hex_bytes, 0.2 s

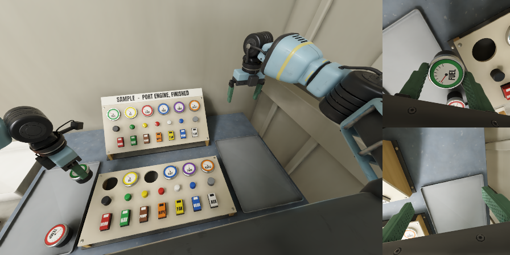R 223 338 541, 0 100 1, 98 0 18, 110. L -382 437 249, 1 100 -1, 86 -1 -51, 56. Base. Head -11 44. Camera 1429, 0 69 72, 100 0 0

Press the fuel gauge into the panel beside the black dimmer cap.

80080080080080080000389294380A7FC800B599D1800800800800800
